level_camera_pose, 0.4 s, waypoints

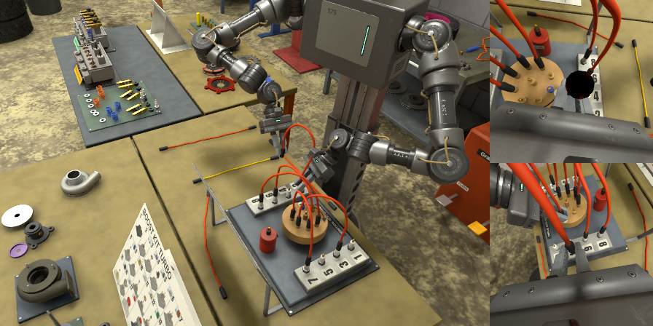R 145 839 981, 23 75 -62, -92 -3 -38, 15. L 203 900 873, -62 75 -22, -30 3 95, 15. Base. Camera 1876, 1 68 74, 100 -2 0
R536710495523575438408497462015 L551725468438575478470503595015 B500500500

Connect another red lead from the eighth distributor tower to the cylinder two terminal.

R553725491522572434405500468000 L548724457438572470458502591000
